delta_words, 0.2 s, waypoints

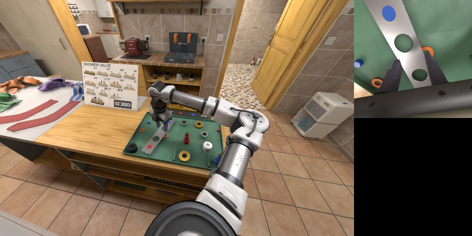R -81 467 446, 1 100 1, 79 0 -61, 43. Base. Camera 1381, 0 67 74, 100 0 0

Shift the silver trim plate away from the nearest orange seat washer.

R left 12 down 9 near 8 ccw 9 B500500500
